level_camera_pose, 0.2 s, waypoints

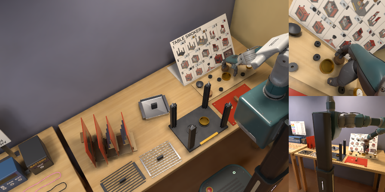R 399 1399 1176, 0 100 0, -57 0 82, 70, tips 15 4 124, 24 89 126, 6 89 126, -10 40 66, -21 39 60. Base. Camera 1477, -7 81 59, 100 9 0
R600850544500600500443500582070t500500500i500500500m500500500r500500500l500500500 B500500500

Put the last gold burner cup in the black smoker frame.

R598849545499600500425499566071l500500498 B499500500
